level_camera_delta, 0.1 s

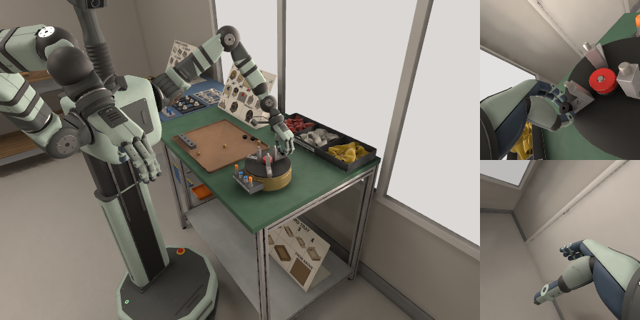R -215 304 475, 0 100 0, 81 0 -59, 81, tips 13 -10 103, 18 89 104, 3 89 105, -11 90 102. L 130 655 1060, 0 100 0, -62 0 78, 24, tips 16 -22 103, 21 -57 105, 5 -59 105, -9 -36 47. Base. Camera 762, -4 54 84, 100 7 0

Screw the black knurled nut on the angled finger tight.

R500500500 L500500500500500500498t500498500i500500500m500500500r500501500 B500500500
